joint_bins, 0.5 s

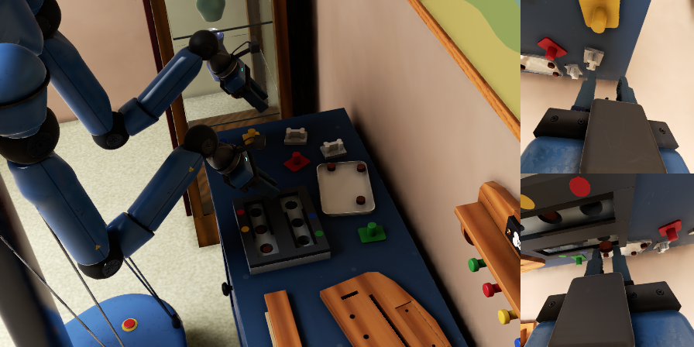R joints -29 3 119 -18 -87 -156, 523 -48 82, 63 0 -77, 0 100 0, 20. L joints 11 9 118 12 -94 163, 568 264 106, 57 -10 -82, 17 98 0, 37. Torso joints 614. Base. Camera 336 -1272 1198, 10 75 -65, 98 -20 -8

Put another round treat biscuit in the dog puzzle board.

119 105 149 123 129 136 48 128 128 128 128 128 128 100 128 128 128 128
